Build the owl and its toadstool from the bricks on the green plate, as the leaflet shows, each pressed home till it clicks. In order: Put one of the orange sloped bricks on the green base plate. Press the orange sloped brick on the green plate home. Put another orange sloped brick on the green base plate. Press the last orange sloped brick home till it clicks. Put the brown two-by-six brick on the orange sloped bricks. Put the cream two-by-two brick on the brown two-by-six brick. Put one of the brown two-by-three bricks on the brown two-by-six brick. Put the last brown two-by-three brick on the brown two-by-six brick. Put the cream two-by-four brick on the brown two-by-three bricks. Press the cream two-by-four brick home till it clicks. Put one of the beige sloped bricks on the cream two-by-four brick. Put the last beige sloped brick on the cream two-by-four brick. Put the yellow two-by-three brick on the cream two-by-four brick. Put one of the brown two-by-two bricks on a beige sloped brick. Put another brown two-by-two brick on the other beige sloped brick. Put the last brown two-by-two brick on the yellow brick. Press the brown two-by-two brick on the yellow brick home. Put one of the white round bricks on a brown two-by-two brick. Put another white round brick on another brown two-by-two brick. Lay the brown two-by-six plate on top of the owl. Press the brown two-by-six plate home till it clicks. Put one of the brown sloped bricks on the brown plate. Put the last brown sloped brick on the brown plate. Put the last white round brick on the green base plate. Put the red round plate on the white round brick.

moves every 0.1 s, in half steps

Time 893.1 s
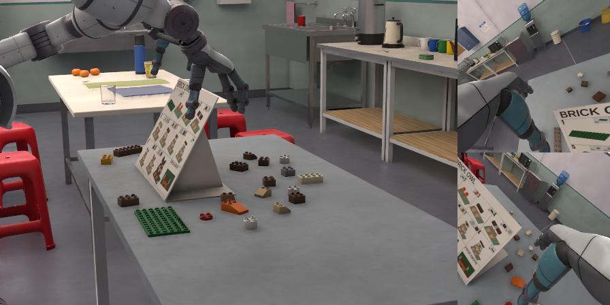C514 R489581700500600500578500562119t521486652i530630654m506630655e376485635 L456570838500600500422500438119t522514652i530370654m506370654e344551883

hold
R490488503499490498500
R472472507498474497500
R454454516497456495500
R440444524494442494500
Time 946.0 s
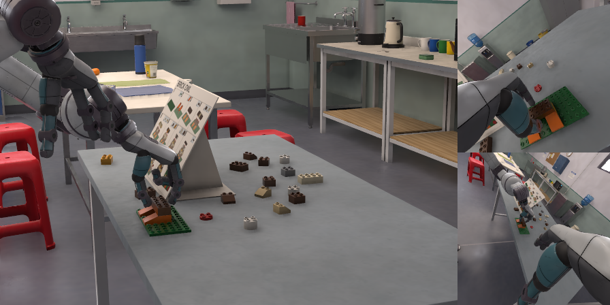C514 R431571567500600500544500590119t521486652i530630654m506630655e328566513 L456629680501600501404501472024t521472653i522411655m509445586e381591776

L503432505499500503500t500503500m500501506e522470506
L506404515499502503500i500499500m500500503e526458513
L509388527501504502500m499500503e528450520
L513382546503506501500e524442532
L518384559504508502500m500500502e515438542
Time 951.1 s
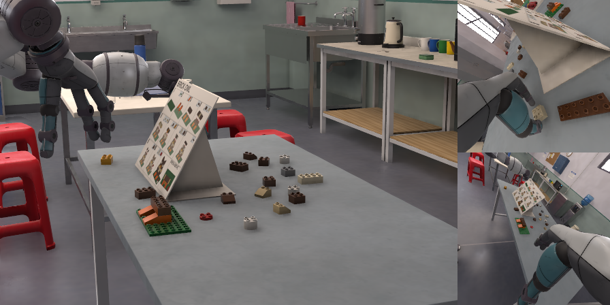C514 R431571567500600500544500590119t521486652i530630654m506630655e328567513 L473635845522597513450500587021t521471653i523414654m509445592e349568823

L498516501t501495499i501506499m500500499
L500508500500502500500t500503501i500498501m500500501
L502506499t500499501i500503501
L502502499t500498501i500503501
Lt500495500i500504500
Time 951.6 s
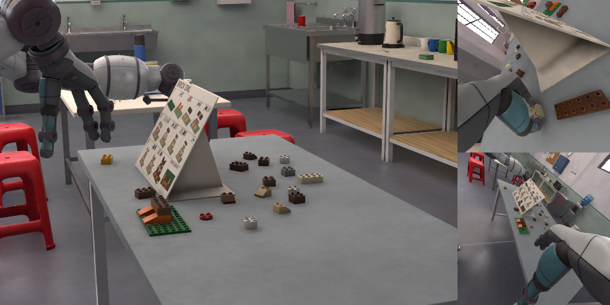C514 R431571566500600500544500590119t521486652i530630654m506630655e328567513 L473638845522597513451500587017t522469653i523418655m509446593e350569822

Lt500494499i501507498
L500498500t501485496i503517495m500500497
L500486500t502479494i504522493m500501496
L500470500t502481494i503519494m500500496
L499446498t501482495m500500496
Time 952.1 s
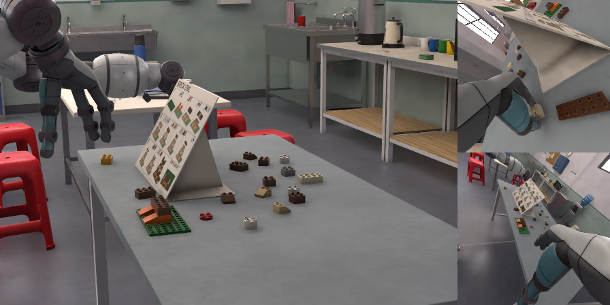C514 R431571567500600500544500590119t521486652i530630654m506630655e328567513 L473635845522597513451500587013t522466653i524420655m509446589e349568823

L501422497500498500500t501483496i502518495m500500496e484468521
L502392492498496501500t502484496i502517495m500500496e485456525
L504374484498494501500m500500496e490452527
L507366473498490504500t502485497i502515496m500500496
L512366461497486506500t502486497m500500496
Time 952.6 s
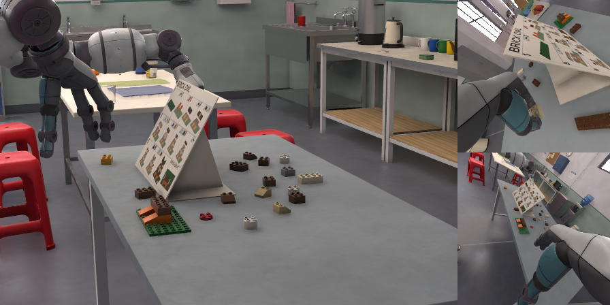C514 R431571567500600500544500590119t521486652i530630654m506630655e328566513 L473610842521597513448500585013t521466653i523420655m509446583e345557829

L516370444493480509500i502514496m500499497
L518380429493476509500t502487497i502513497m500499498
L522394411491470508500t502488497e513464506
L524410398489464509500i502512497m500499499
L524428386489460509500t501489498i502511497
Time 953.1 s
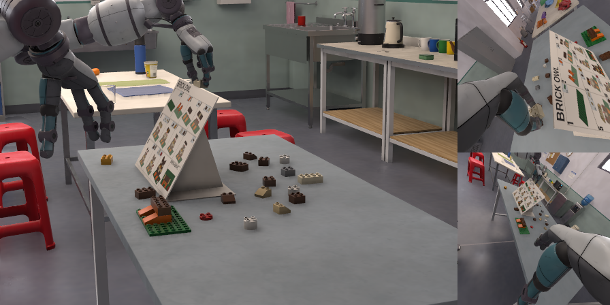C514 R431571566500600500544500590119t521486652i530630654m506630655e328566513 L478578824511599511430500572014t522467653i523420655m509445579e349548831

L523442377489460509500t501490498i501510497
L519452371490460506500t501491498
L515458368490460503500i501509498e528492488
L507462366494462501500t501489497i501510497e530490487
L498468362497464499500t501488497i502512497
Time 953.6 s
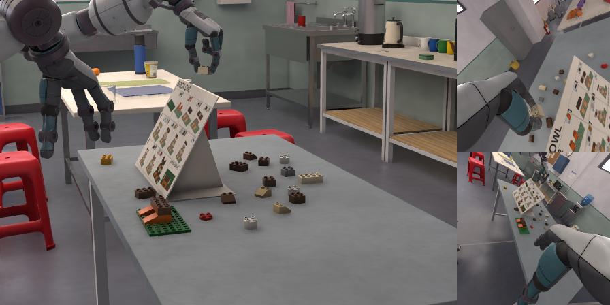C514 R431571567500600500544500590119t521486652i530630654m506630655e328567513 L482563787501600505408499539015t522467653i523420655m509444579e357545828

L489480358501466497500i502512497
L481494358503470498500t501486497i502514496
L475510359506472499500
L472520361508474498500e557510455
L466532362509476499500e560512448
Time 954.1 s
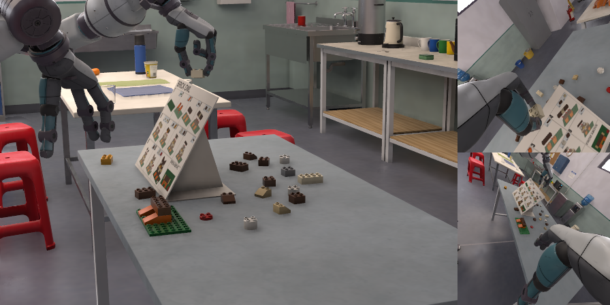C514 R431571567500600500544500590119t521486652i530630654m506630655e328566513 L477563750502599510401500512014t522467653i523420655m509444579e369548819

L463540366509478499500e567518440
L462552369510480501500e568528430
L464556372510480501500e569530420
L464560375507480500500e567532412
L461572379508482502500e562542408
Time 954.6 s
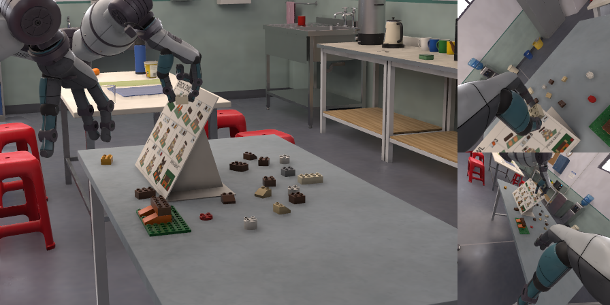C514 R431571567500600500544500590119t521486652i530630654m506630655e328566513 L469574719500598517400501494014t522467653i523420655m509444579e387555800

L464578384508482502500e554546403
L467584389507482500500e546546401
L468598398507484500500e533554406
L470606409506488503500e520560412
L475612426505490501500e506558427
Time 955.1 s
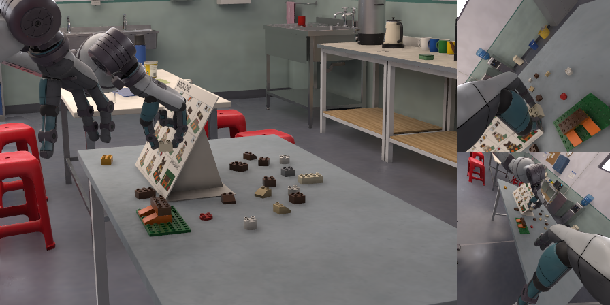C514 R431571566500600500544500590119t521486652i530630654m506630655e328566513 L459600687494597524403500477014t522467653i523420655m509444579e397569775

L482612446503492501500e495554445
L488600468e488548468
L494578485500498500500e486536485
L498544497
hold
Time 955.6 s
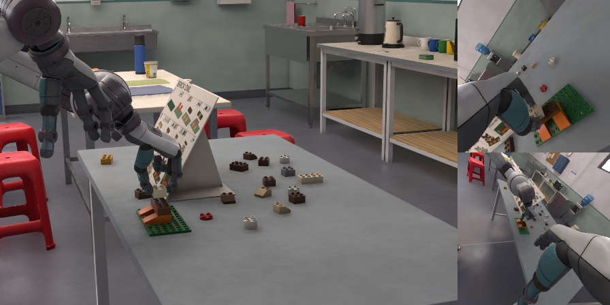C514 R431571566500600500544500590119t521486652i530630654m506630655e328567513 L456623679492596525404500472014t522467653i523420655m509444579e395579767

hold
hold
L502506503500498500500
L503512505500496500500
L502514503
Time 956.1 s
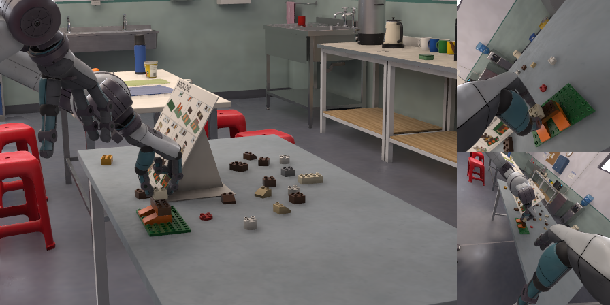C514 R431571566500600500544500590119t521486652i530630654m506630655e328567513 L456624680492597525404500471014t522467653i523420655m509444579e395580767

L501512502t502487497i502513497
L499508498
L498504497
L501502497
L505502501t502488498i502512497
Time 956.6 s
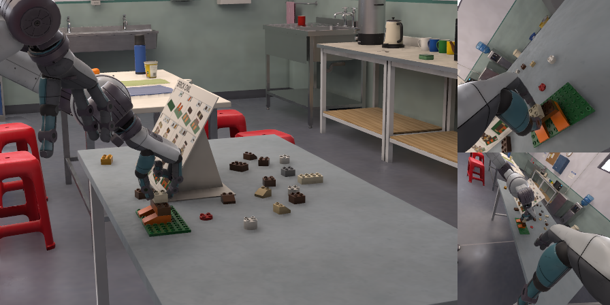C514 R431571567500600500544500590119t521486652i530630654m506630655e328566513 L457626680492597525404500471014t522467653i523420655m509444579e395581766

L503502505t502489498i502511497
L497504506t502486497i502513496m500500501
L497506502t503476493i504523492m500501502
L499508498t504469490i505530489m500501501
L501514497
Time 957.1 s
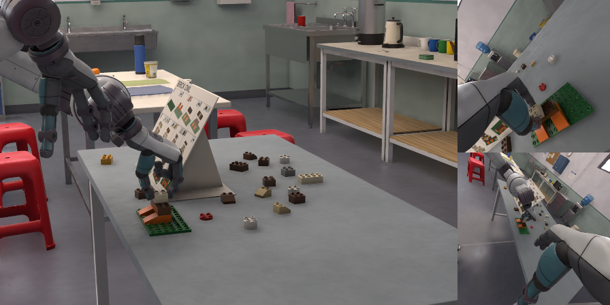C514 R431571567500600500544500590119t521486652i530630654m506630655e328566513 L457626680493597525404500471013t522466653i524420655m509445580e394581767

L499522498t504469489i505530488m500500499
L500528500
L500530500t503470490i504531488
hold
L501528502
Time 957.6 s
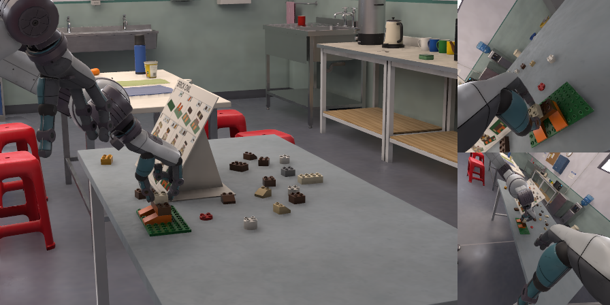C514 R430571567500600500544500590119t521486652i530630654m506630655e328566513 L457628680493597525404501471012t520465652i523420654m509445579e394582766

hold
hold
L499518503t504477493i504524492e499500505
L499512503t501492498i501508498e501496506
L501508502t500501500i500501500
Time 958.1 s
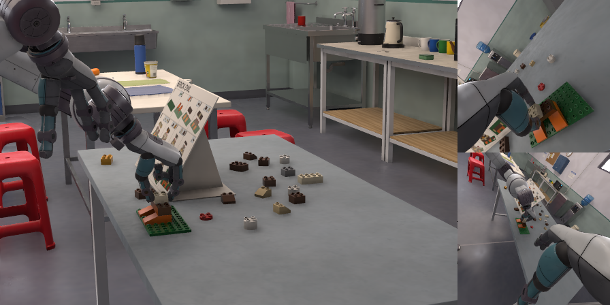C514 R431571566500600500544500590119t521486652i530630654m506630655e328567513 L457628680493597525404500471014t519466652i523419655m509445579e394581766

L499504503i500499500
L499500503t500501500
hold
L500498500t500502500i499498500
Lt501505500i499494500m500501504
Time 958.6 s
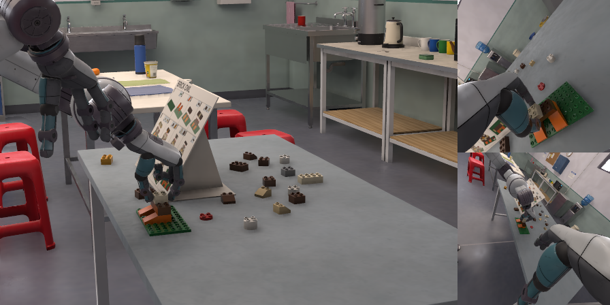C514 R431571567500600500544500590119t521486652i530630654m506630655e328567513 L457628680492597525404500471018t519469653i523417655m509445579e394581767

Li499493500m500500507
L500498500t502502501i500496500m500500507
L500492500i500499500m500500508
L498484501499502498500t501501501i500499500m500500506
L495468512497510499500t500502500i499498500m499500505
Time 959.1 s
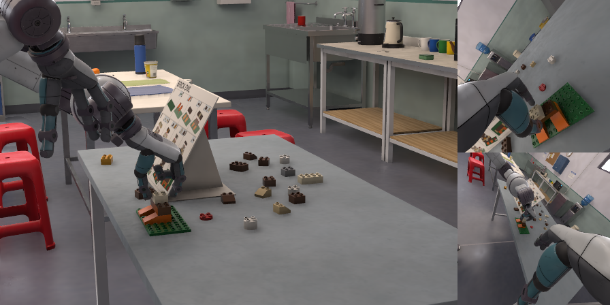C514 R431571566500600500544500590119t521486652i530630654m506630655e328567513 L456625680493597525404500472025t521473654i522411655m509445591e394580767

L492456530496520500500t500502500
L487462556493540500500i500499500e466462604
L479478579488558500500e434464643
L474490594487568501500e394486655
L472500598486572504500e377486649
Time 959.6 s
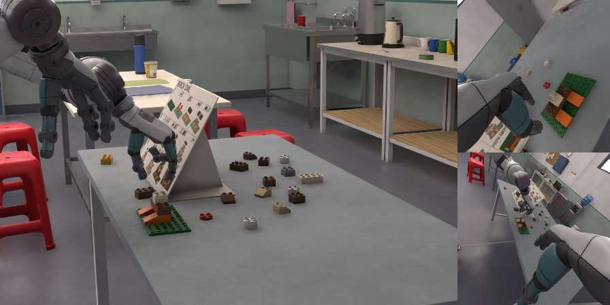C514 R431571567500600500544500590119t521486652i530630654m506630655e328567513 L452618697503598518402500518027t521474654i522409655m508445593e381574795

L474504599485572506500e380460640
L476506598485572506500e390438625
L479514591486568508500
L482516587487562510500
L482528580490558511500
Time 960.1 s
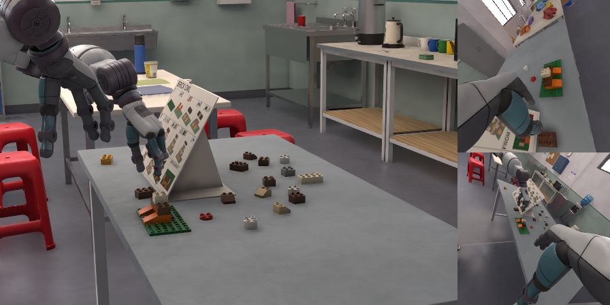C514 R431571567500600500544500590119t521486652i530630654m506630655e328567513 L446621721504600506430499572027t521474654i522409655m508445593e355560823

L486536575492554510500
L490542562491544508500
L492540546492534507500
L496528528496520505500
L499514510499508503500
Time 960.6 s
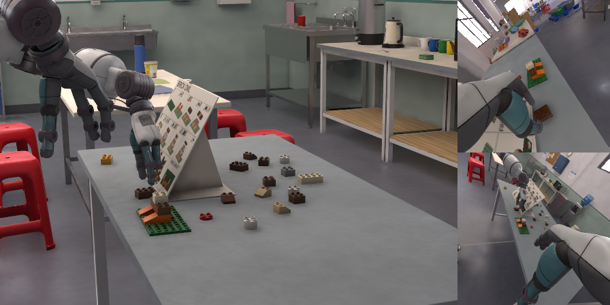C514 R431571567500600500544500590119t521486652i530630654m506630655e328567513 L443629733501600499456501590027t521474654i522409655m508445593e348557828

hold
hold
L500500500
hold
L497504499
L491518493501500502500
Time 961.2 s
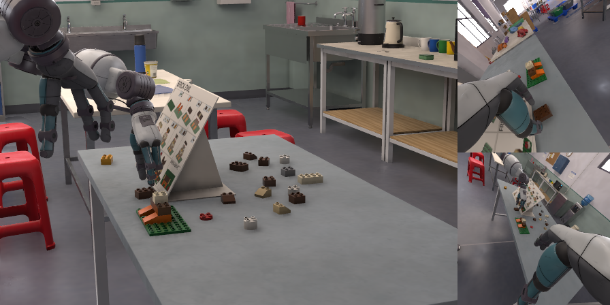C514 R431571567500600500544500590119t521486652i530630654m506630655e328567513 L443630732500600500456500590027t521474654i522409655m508445593e348557828

L486528488t500497500i500503500e502506496
L486530488t501495499i500504499
L489524490t501499500i500501500
L494520494t500498500i500502500
L499512498t500491499i501509499m500500498
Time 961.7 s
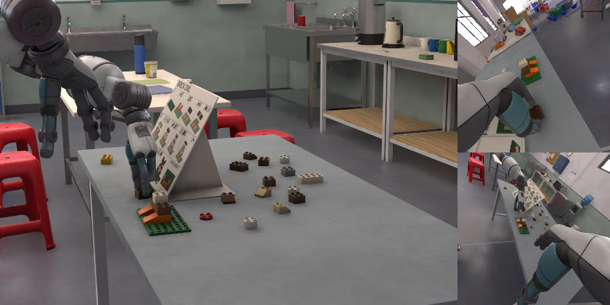C514 R431571566500600500544500590119t521486652i530630654m506630655e328567513 L440636730500600500456500590023t522471653i522412655m508445593e349559827

L500508500t500499500i500502500m501500500
Lt500498500i500502500m500500501
Lt500495499i500505499m500500501
Lt501482496i502517496m500500497
Lt503472491i505527491m500501496
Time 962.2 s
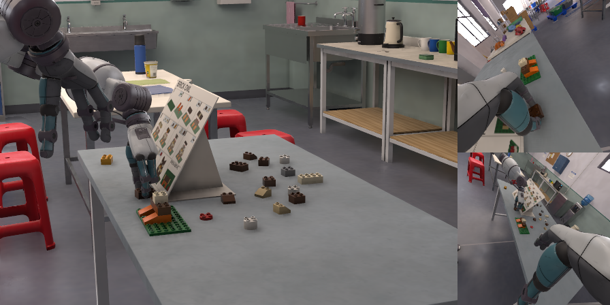C514 R431571566500600500544500590119t521486652i530630654m506630655e328567513 L440637730500600500456500590013t521465653i523418654m509446592e349560827

L500496500t503472490i505528490m500500496
L500484500t503471490i504528490m500500496
L502470499500498500500i504529490m500500496
L502454492500492500500t504473491m500500496
L505448481500480500500t504474491i505527491m500500496
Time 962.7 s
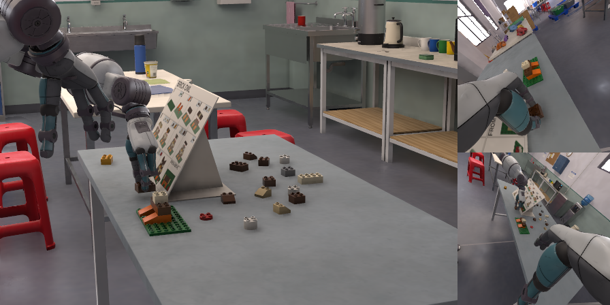C514 R431571567500600500544500590119t521486652i530630654m506630655e328567513 L440633729500600500455500589011t521464652i524419654m509446585e348558828

L511452463500464500500t504475492i503525491m500500496
L517462446501450502500t503477493i502523492m500500496
L520472435502440499500t503478493i502522493m500499497e526548466
L523480429502434499500e533568453
L522484427501430497500t503479494i503521494m500499499
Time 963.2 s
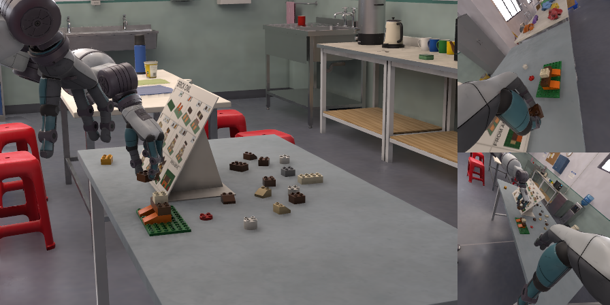C514 R431571566500600500544500590119t521486652i530630654m506630655e328566513 L445623715498600500419498559012t521464652i523419654m509445579e354565822

L525480425501428497500
L525482425501426497500
L524484423503428498500t503480495i503520494e579558398
L522486427503432498500t503481495i503519494e581548392
L520492435503440498500e577528402
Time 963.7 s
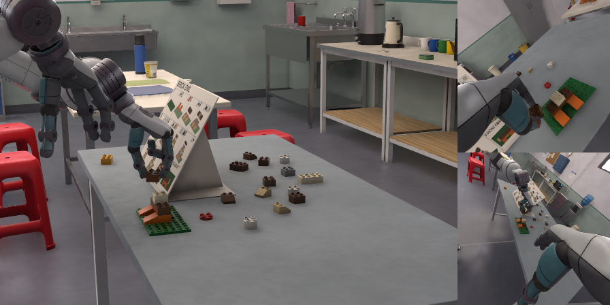C514 R431571566500600500544500590119t521486652i530630654m506630655e328566513 L451618696499600499400499498013t521464653i523418654m509444579e372580799

L513506451503454498500t503482495i503518495e557518420
L510512469503468498500e536514442
L503514485t503483495i503517495
hold
hold
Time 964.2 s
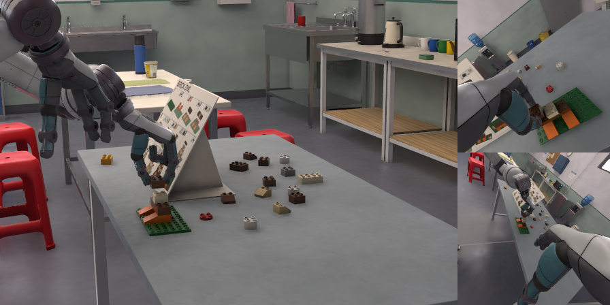C514 R431571566500600500544500590119t521486652i530630654m506630655e328566513 L454619689500600500404500473013t522464653i524418654m509444579e381583786

hold
L500508500502498499500t502481494i502519494
L498514501502496499500
L497522499
L499524498t503479494i503521494
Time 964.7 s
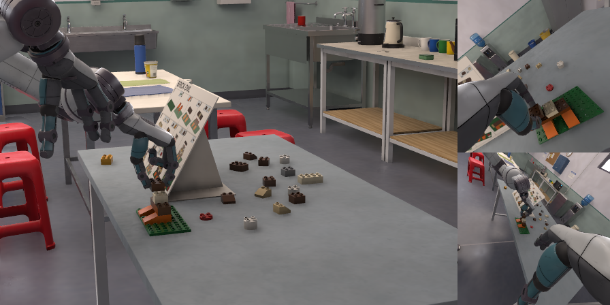C514 R431571566500600500544500590119t521486652i530630654m506630655e328566513 L453622689500600501404501472013t522464653i523419654m509444579e380585786

L501522497t503478493i504521493
L501516497
L500510496
L497506495
L497502499t503477493i503523493
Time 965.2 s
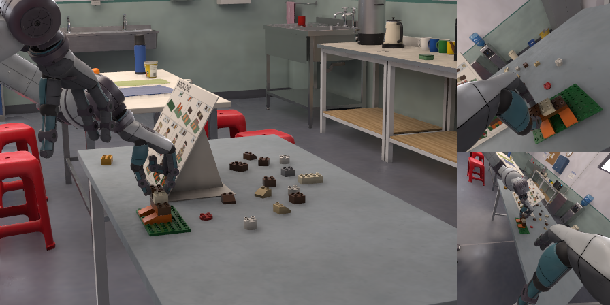C514 R431571566500600500544500590119t521486652i530630654m506630655e328566513 L453626688501600501404501472012t522464653i524419654m509444579e379586785

L500502504t503476492i503524492
L505502504
L507504500t503474491i503526491
L503504498t504472490i504528490
L499506498
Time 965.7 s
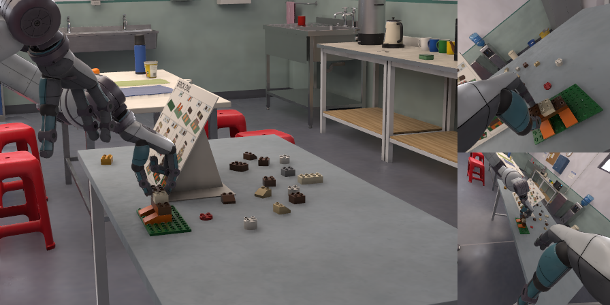C514 R431571567500600500544500590119t521486652i530630654m506630655e328566513 L454626689500600501404501472012t522464652i523419654m509444579e379587785

L497514499e500500500
L497522499
L497526499
L497528499501500502500
L498530501t503472491
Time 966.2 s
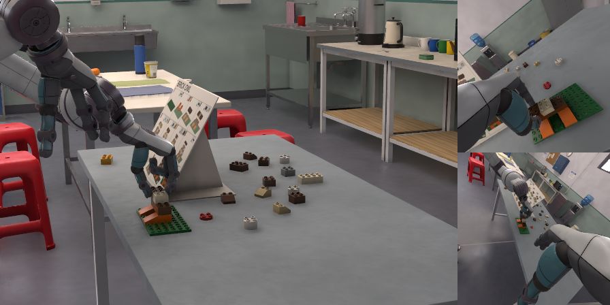C514 R430571567500600500544500590119t521486652i530630654m506630655e328566513 L454627689502600501404502472012t522463652i523418654m509444579e379587785

hold
L498528501
hold
L498526501t502479494i503522493
L498518501t501493498i501508498
L498512501t500501500i500500501
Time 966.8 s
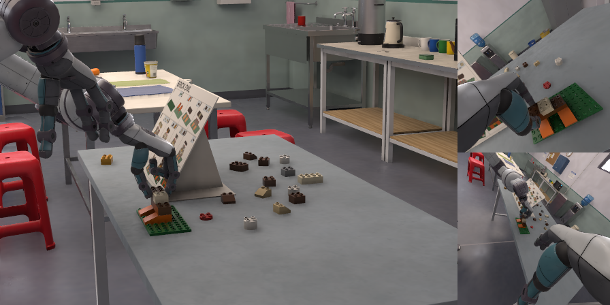C514 R430571566500600500544500590119t521486652i530630654m506630655e328567513 L454627688501600501404502472012t521463652i523418654m509444579e379587785

L500506500i500500501
L500496500t500501500i500501500
Lt500501500i500500499
L500494500t500502500i500498499
L500496500t500503500i500497499
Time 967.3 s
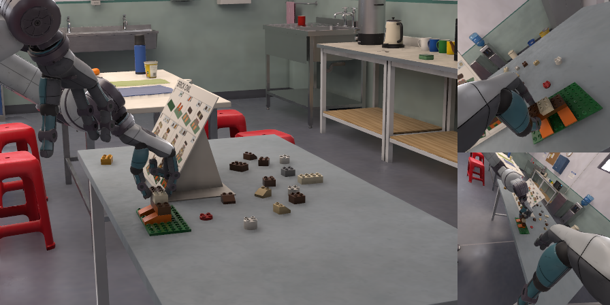C514 R431571567500600500544500590119t521486652i530630654m506630655e328567513 L454628689500600502404501472016t521466652i523415655m509444579e379587785

hold
L500500500t501503500i500499500m500501504
L500498500t501503501m500500507
L500492500t500503501i500499501m500500507
L500488500m500500508
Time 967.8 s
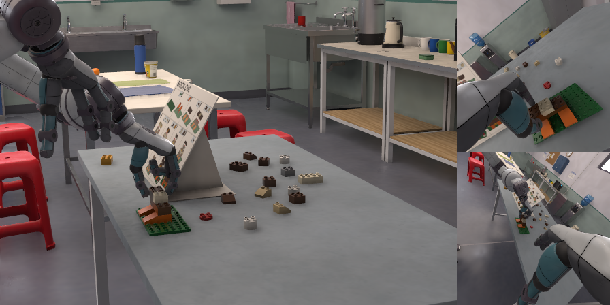C514 R431571567500600500544500590119t521486652i530630654m506630655e328567513 L454627689500600502404501472021t522471653i523413654m509445584e379587785

L500490500m500500506
Lm500501504
Lm500500502
Lm500500502
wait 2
L499502498
hold
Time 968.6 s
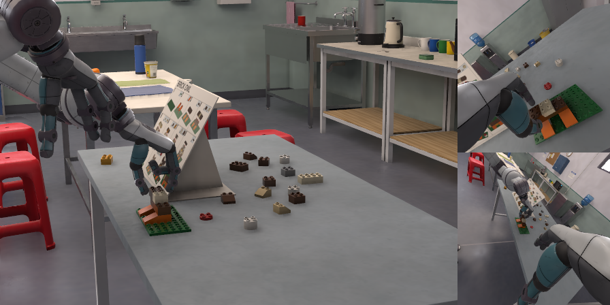C514 R431571566500600500544500590119t521486652i530630654m506630655e328567513 L454625689500600502404501472023t521472653i523412655m509446593e380586785

hold
hold
L498490501500508500500t500503500i499498500e503486512
L497480502499518503500
L495474503499532503500
L493478504501546502500
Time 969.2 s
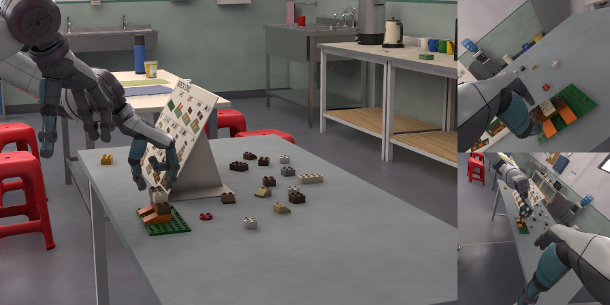C514 R431571566500600500544500590119t521486652i530630654m506630655e328567513 L453622689499600502401500484027t521475653i522410655m509445593e380582789

L493480504500558500500e485456557
L494484506500566500500e483450561
L494484506500568500500e481450558
L491488505500570500500e482452552
L493488504498570501500e487450545
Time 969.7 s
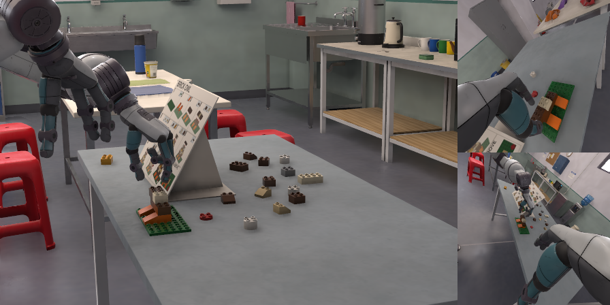C514 R431571567500600500544500590119t521486652i530630654m506630655e328566513 L451617690502600504409500542027t521475653i522410655m509445593e376570803

L495490503498570501500e493450539
L496488505498570501500
L496490505498572501500
L499488503497572502500
L499488503498570504500
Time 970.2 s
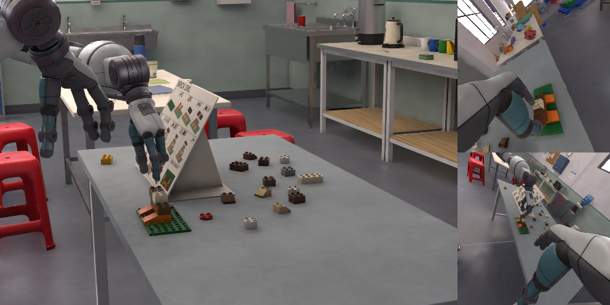C514 R431571567500600500544500590119t521486652i530630654m506630655e328567513 L450615690504600503453500588027t521475653i522410655m509445593e377558809

L499488503499570503500
L500488500499572503500
L502488499499572503500
L502488499500570504500
L504488500500570504500
